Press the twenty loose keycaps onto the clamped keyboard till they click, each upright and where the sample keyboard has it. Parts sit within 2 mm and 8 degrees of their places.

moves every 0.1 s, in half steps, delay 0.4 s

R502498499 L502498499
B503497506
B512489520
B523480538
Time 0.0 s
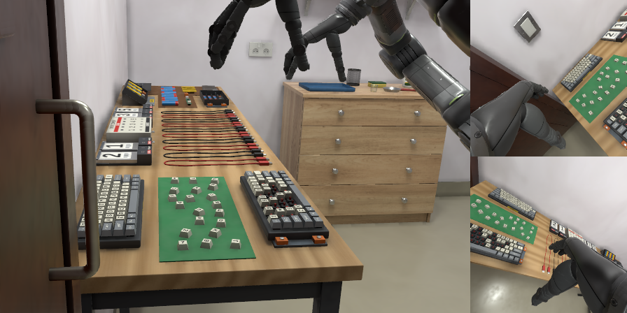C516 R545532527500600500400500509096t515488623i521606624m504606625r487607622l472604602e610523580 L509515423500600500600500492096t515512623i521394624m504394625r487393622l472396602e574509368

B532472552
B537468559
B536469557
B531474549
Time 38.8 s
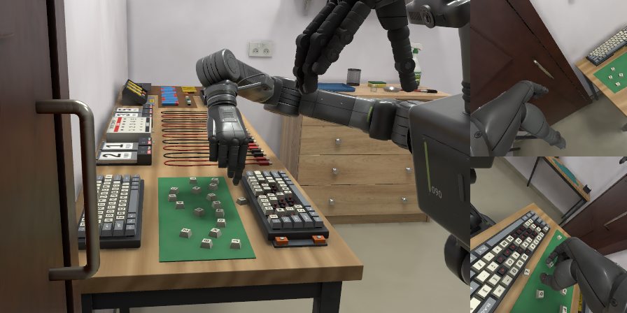C516 R497580482500600502527502404012t515528625i515566626m507544574r490540566l479539559e531553562 L533515381500600500599500517096t515512623i521394624m504394625r487393622l472396602e601519347

R501498502
hold
hold
R501514502498502501500t500506500i501493500
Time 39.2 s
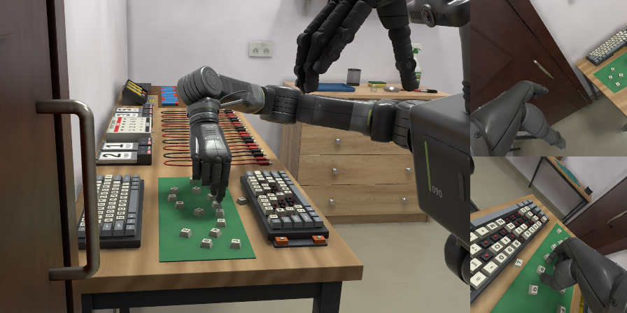C516 R493587480500600501530500404012t515528625i515566626m507544574r490540566l479539559e530555560 L533515381500600500599500517096t515512623i521394624m504394625r487393622l472396602e601519347

R503528501498504501500
R504524503500504500500t500506500i501493500
Rt500505500i501493500
Rt501504499i501495499
R501500502t501506498i501493497m500500497r500500497l500500498
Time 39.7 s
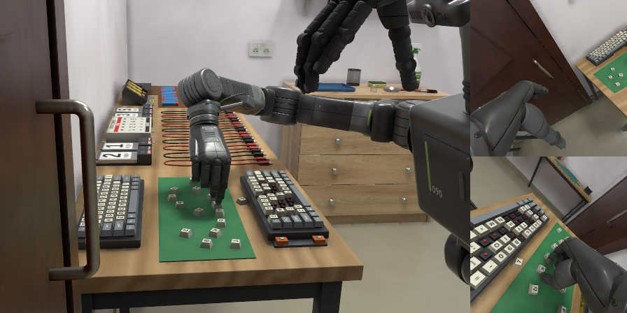C516 R493588480500600500529500404007t515531625i515562626m507544574r490540566l479539559e530556561 L533515381500600500599500517096t515512623i521394624m504394625r487393622l472396602e601519347

R501490502
R503478501500502500500t501506498i501495498m500500497r500500497l500500497
R516470496500510500500m500500497r500500497
R531472490500522500500m500500497l500501498
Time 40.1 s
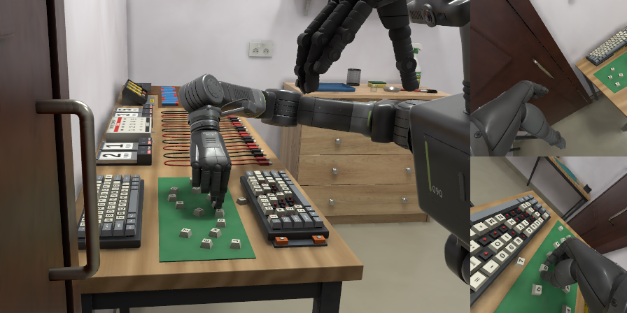C516 R493590480500600500527500404003t515533625i516558627m507544574r490540566l479539559e531557561 L533515381500600500599500517096t515512623i521394624m504394625r487393622l472396602e601519347

R543472486500544500500e523476538
R546470484500566500500i500495498m500500498r500501499l500501498
R546470484498582501500
R542478484497590499500
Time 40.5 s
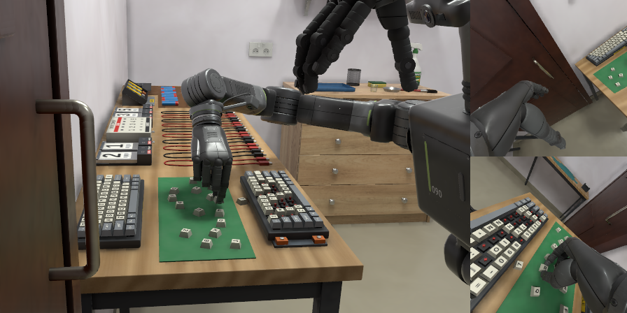C516 R495587480500600500523500403003t515534625i516558626m507544570r490540562l479540556e531556562 L533515381500600500599500517096t515512623i521394624m504394625r487393622l472396602e601519347

R538486486497592499500
R535492486499590498500
R537496485499594498500e491450471
R539498484500598500500
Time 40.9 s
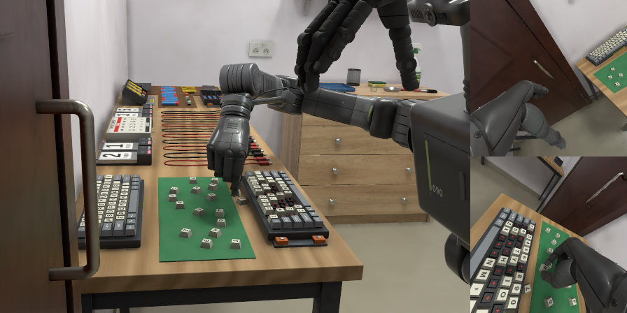C516 R503582477499600501477500403003t515534624i516558625m507544568r490541561l478541554e536550570 L533514381500600500599500517096t515512623i521394624m504394625r487393622l472396602e601518347

R543498484500594500500
R547496482500588500500
R543498484500568500500
R538502486500544500500
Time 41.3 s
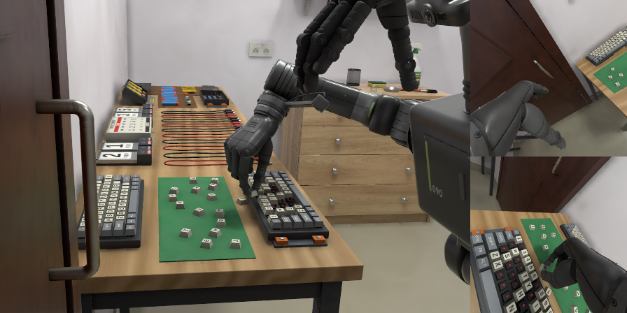C516 R511581473500600500419500441003t515534624i516558625m507544567r490541561l478541554e536539567 L533515381500600500599500517096t515512623i521394624m504394625r487393622l472396602e601519347

R528504492500522500500
hold
hold
hold
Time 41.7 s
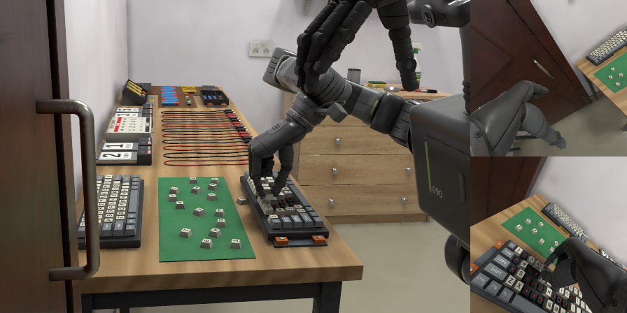C516 R519580470499600500402499482003t515534624i516558625m507544567r490541561l478541554e532533555 L533515380500600500599500517096t515512623i521394624m504394625r487393622l472396602e601519347

hold
R504502503499496498500t500503499i500497499
R505506504499492498500t500501500i500499500
Rt500499500i500501500e504500507
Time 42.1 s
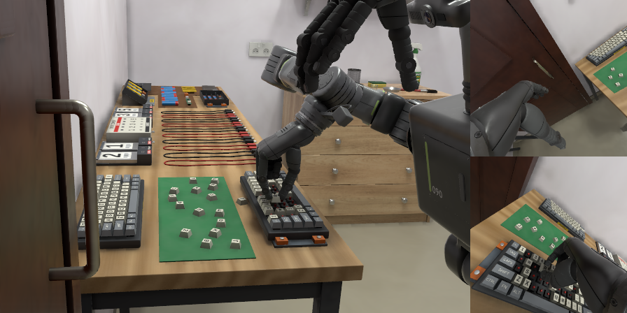C516 R521581469499600500401499488003t515534624i516558625m507544567r490541561l478541554e531531550 L533515381500600500599500517096t515512623i521394624m504394625r487393622l472396602e601519347

Rt500499500i500501500
Rt500498500i500502500
Rt500497500i499503500
R506490503500502496500t500496500i499505500m500500502r500500501l500500501
R514484506502504490500m500499503r500500502l500500502
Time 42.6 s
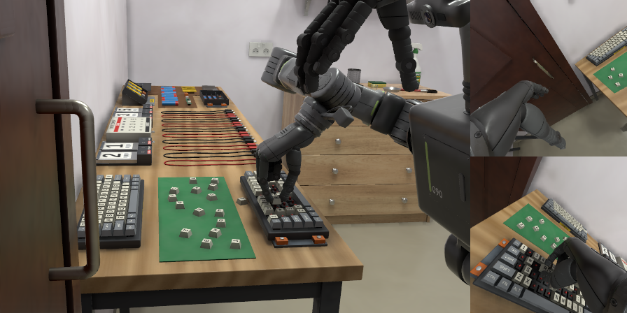C516 R521582470500600500401500485004t515533625i516559626m507544567r490541561l478541554e531532552 L533515381500600500599500517096t515512623i521394624m504394625r487393622l472396602e601519347

R520486507501504486500t500499500m500499504r500500503l500500503
R522494507501504486500m500499503l500500502
R514506504502504490500m499500502r500500502l500500502
R505514502m499500502r500500502
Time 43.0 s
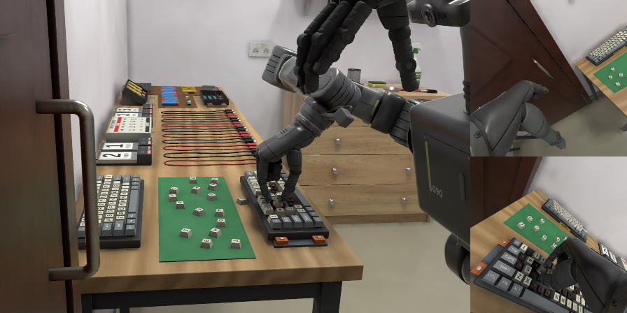C516 R522582470501600500401501485009t515529625i515562626m507544568r490541561l478541554e531531552 L533515381500600500599500517096t515512623i521394624m504394625r487393622l472396602e601519347

R501524502
R501528502m500500502r500500502l501498502
R504524503
R506516503l500499501
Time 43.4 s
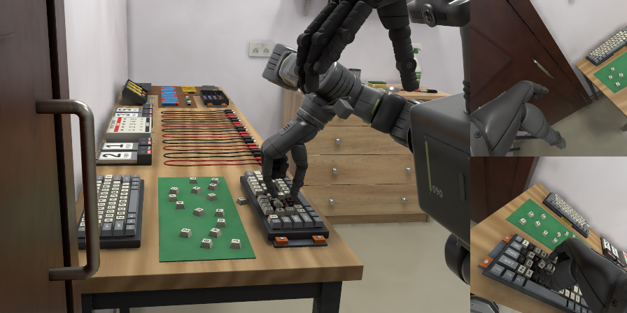C516 R526581471510600501401510488011t515528625i515565626m507543572r490541564l478541557e531531551 L533515381500600500599500517096t515512623i521394624m504394625r487393622l472396602e601519347

R508498502
R508482502
R505470502l501500500
R504462503
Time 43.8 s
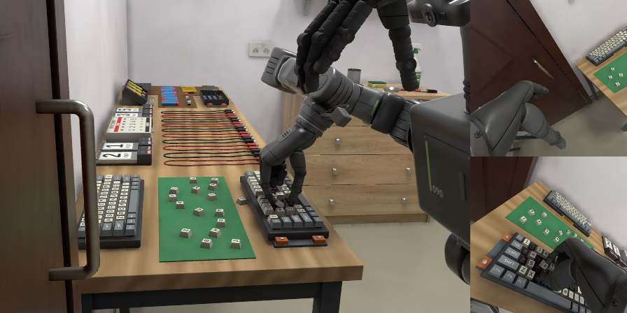C516 R525584470509600501401509489011t515528625i515566625m506543574r490541566l479539559e530533551 L533514381500600500599500517096t515512623i521394624m504394625r487393622l472396602e601519347

R502472504
R501486502
hold
R501498502
